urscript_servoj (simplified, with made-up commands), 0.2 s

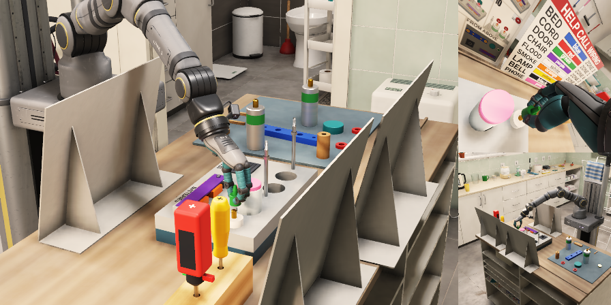R joints 26 56 -6 63 6 22 -1, 618 -301 118, 2 -2 -100, 86 -51 3, 14, tips 13 26 104, 20 52 105, 5 53 105. Torso joints 583. Base. Camera 1123 -1329 689, -41 82 -39, 90 44 -1
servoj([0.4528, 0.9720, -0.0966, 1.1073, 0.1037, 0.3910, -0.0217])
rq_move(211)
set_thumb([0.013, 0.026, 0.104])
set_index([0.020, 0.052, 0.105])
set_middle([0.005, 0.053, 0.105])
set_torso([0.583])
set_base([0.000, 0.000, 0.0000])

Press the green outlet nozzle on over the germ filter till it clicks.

servoj([0.4752, 0.9914, -0.0780, 1.0939, 0.1106, 0.3823, -0.0402])
rq_move(254)
set_thumb([0.014, 0.043, 0.098])
set_index([0.018, 0.041, 0.101])
set_middle([0.004, 0.044, 0.101])
